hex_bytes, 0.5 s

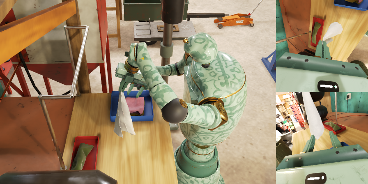R -28 1049 1162, -41 10 -91, -91 0 42, 48. L -74 807 929, -37 93 0, 93 37 1, 2. Base. Camera 1235, 0 66 75, 100 0 0

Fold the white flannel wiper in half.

8008008008008008008F6800800800800800800FFF800800800
